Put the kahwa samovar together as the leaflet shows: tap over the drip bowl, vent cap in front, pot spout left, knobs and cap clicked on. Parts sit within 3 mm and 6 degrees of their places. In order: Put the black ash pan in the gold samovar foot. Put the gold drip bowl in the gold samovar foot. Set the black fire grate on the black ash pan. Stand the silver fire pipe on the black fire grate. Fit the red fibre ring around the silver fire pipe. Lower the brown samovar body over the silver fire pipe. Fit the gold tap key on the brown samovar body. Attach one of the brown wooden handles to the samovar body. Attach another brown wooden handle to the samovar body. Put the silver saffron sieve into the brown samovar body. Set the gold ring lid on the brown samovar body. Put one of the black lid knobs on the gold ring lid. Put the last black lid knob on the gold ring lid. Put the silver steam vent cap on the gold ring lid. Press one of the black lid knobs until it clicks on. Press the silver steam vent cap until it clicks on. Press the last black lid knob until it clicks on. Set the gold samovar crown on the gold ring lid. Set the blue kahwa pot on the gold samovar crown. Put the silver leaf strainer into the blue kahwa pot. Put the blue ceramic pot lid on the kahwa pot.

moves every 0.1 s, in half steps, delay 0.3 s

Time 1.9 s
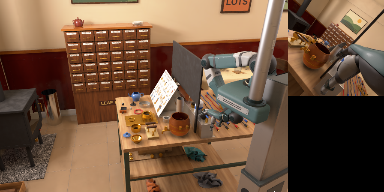C525 R601700569473588539460453579096t515488623i521606624m504606625e599604581

hold
R488494501500496498500
R470486506500490498500
R447478511502482492500
R433474512505474486500
R425470512507470482500
R425468512509470480500
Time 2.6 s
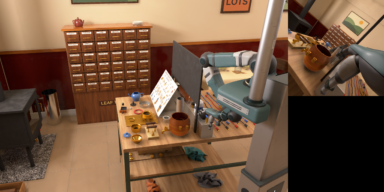C525 R597698569472588538456453576096t515488623i521606624m504606625e596601580

R427470510509470478500
R427472510511470477500
R429472510513470477500
R431472510513472479500
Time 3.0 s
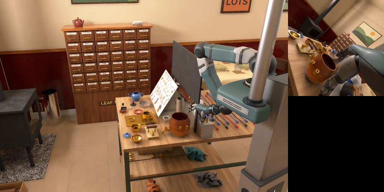C525 R583692572476590537435457562096t515488623i521606624m504606625e586585575

R431472508513472479500
R431472508513472477500
R433474509515472477500
R433474509515472479500
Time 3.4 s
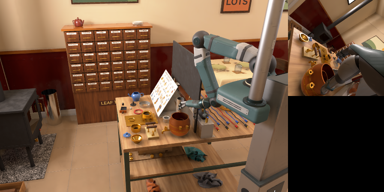C525 R567686575484589542415466541096t515488623i521606624m504606625e579564565

R431474508515472479500
R429472510515472479500
R425470510515472479500
R421468510517472479500
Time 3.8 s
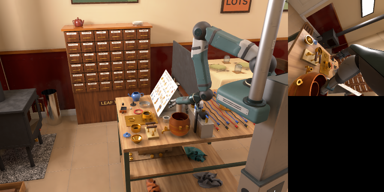C525 R555681577488587548406475522096t515488623i521606624m504606625e578555559

R417466510517472481500
R411466511515472481500
R413466511513478485500
R423468510509484490500
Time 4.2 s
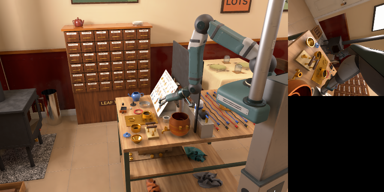C525 R537674580491582557400491497096t515488623i521606624m504606625e578543550

R441476509504490496500
R456482506
R472488503500498500500
hold
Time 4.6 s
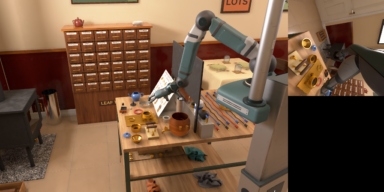C525 R523668583490579561401500484096t515488623i521606624m504606625e578540546

hold
hold
hold
R500504500
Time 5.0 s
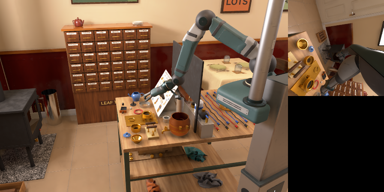C525 R518666584489579561401500483096t515488623i521606624m504606625e578539545

R500510500e500510500
R500520500e500520500
R500530500e502530500
R500538500e500540500
R500548500e498548502
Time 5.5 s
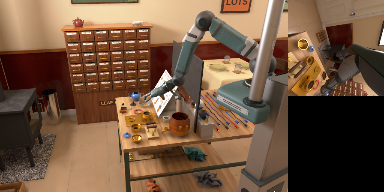C525 R518668584489579561401500483096t515488623i521606624m504606625e578542545

R500554500e496552502
R500552500e498550502
R502548500e498548502
R502542500e500542500
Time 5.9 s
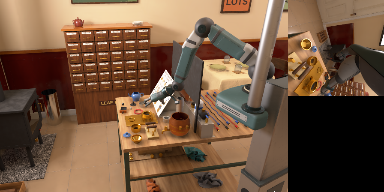C525 R518677584489579561401500483096t515488623i521606624m504606625e577548545

R500540500e500542500
R500540500e502540500
R500542500e500542500
R500542500e500542500
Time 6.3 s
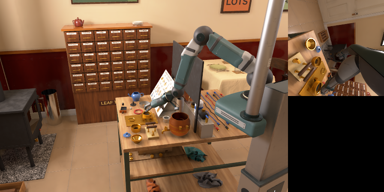C525 R518686584489579561401500483096t515488623i521606624m504606625e577558545

R500544500e500544500
R500544500e500544500
R500542500e500542500
R500538500e500540500
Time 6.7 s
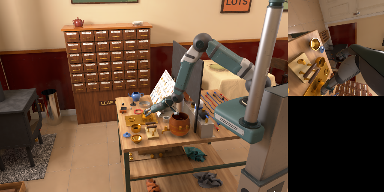C525 R518695584489579561401500483096t515488623i521606624m504606625e577567545

R502538500e502538500
R502540500e502540500
R500544500e500544500
R500542500e500544500
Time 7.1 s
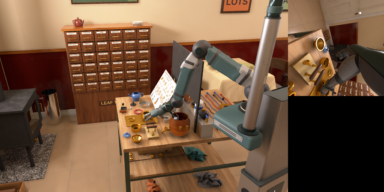C525 R518704584489579561401500483096t515488623i521606624m504606625e577576545

R500542500e500542500
R500540500e500540500
R500540500e500540500
R500540500e500542500
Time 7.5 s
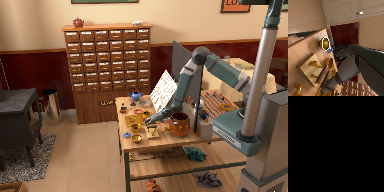C525 R518713584489579561401500483096t515488623i521606624m504606625e577585545

R500538500e502540498
R500530500e506534496
R500520500e504522496
hold
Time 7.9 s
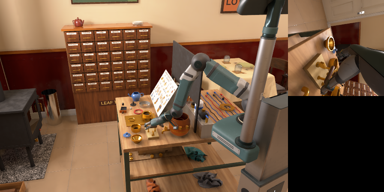C525 R518721584489579561401500483096t515488623i521606624m504606625e577593545

hold
hold
hold
hold
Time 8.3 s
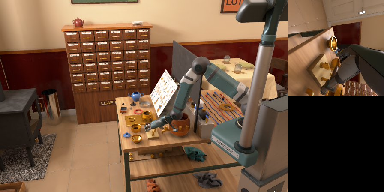C525 R518724584489579561401500483096t515488623i521606624m504606625e578598545

R496514500
R492528502t500506502i500496501m500498500
R492532504t500501500i500499500m500499500
R492526502498500500500t500509503i500494502m500496501
R496514500t500498500i500501500m500499500
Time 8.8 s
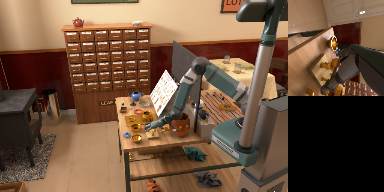C525 R518725584489579561401500483096t515488623i521606624m504606625e577599545

hold
hold
hold
hold
